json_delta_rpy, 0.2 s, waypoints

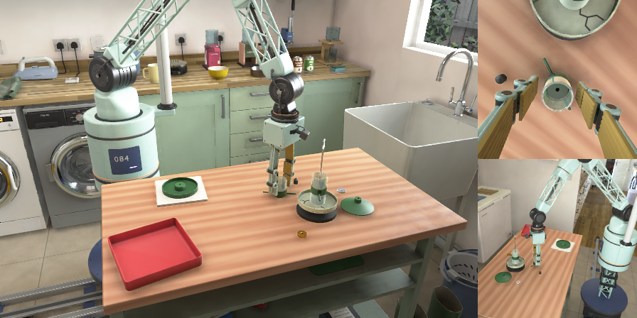R 601 498 48, -1 0 -100, 52 -85 0, 70. Camera 1646 1 703, -85 28 -44, 31 95 0

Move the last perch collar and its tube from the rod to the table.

{"arm": {"position": {"x": 3.0, "y": 4.2, "z": 49.8}, "rotation": {"roll": -0.1, "pitch": 3.7, "yaw": -4.4}}}
